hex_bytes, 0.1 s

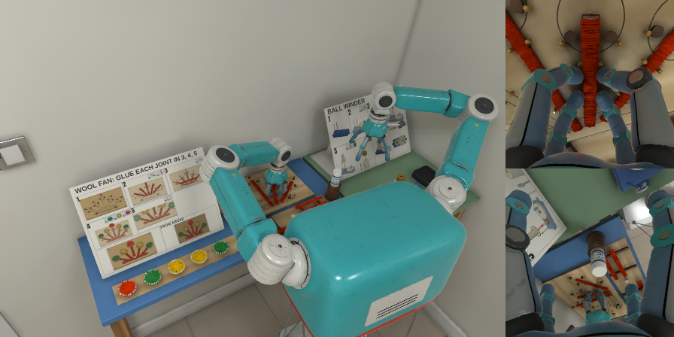R 434 815 1064, 0 100 -1, -70 0 -71, 126, tips 0 -73 123, 72 0 123, 0 72 123, -72 0 123. L 107 1006 1044, -2 99 11, 63 -8 78, 23, tips 0 19 123, 18 0 123, 0 -17 123, -18 0 123. Base. Camera 1834, 2 65 76, 100 -2 0

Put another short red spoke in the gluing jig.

8008008008008008000008008008008008008008008008008008008007FD8047CB800800800C818008108028118008028007EE8037EE800803800800800
